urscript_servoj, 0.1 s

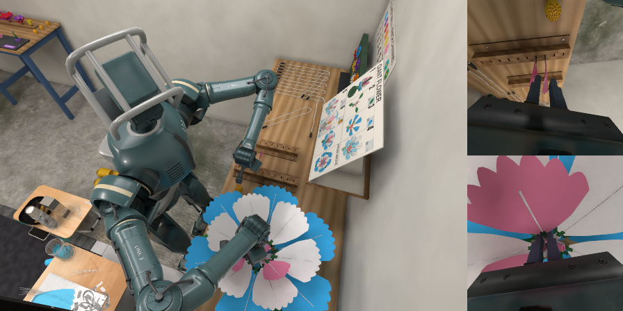R joints 109 42 -119 112 -79 77 -159, 401 -195 983, -9 -9 -99, -67 74 0, 9. L joints 95 30 -114 126 -96 100 -15, 314 193 948, -1 50 -87, -94 30 19, 17. Torso joints 442. Base. Camera 453 -434 1877, -19 56 -81, 96 28 -3
servoj([1.9089, 0.7384, -2.0813, 1.9535, -1.3859, 1.3434, -2.7682]) # right
rq_move(234) # right
servoj([1.6602, 0.5305, -1.9941, 2.1931, -1.6682, 1.7395, -0.2596]) # left
rq_move(214) # left
set_torso([0.442])
set_base([0.000, 0.000, 0.0000])

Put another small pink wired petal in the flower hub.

servoj([1.9048, 0.7310, -2.0800, 1.9471, -1.3861, 1.3417, -2.7660]) # right
rq_move(255) # right
servoj([1.6580, 0.5457, -1.9982, 2.1969, -1.6754, 1.7313, -0.2711]) # left
set_base([0.000, 0.000, -0.0001])
